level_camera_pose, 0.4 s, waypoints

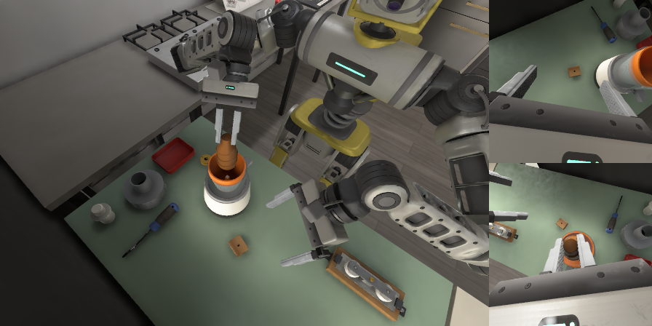R -16 380 315, -7 79 -61, -99 0 12, 23. L 102 451 132, -59 80 -11, -18 0 98, 110. Base. Camera 696, 5 83 55, 100 -6 0
R496595329493579439401500512023 L526613283441580489482500598110 B500500500

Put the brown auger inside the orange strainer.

R496605329492579439401499512000
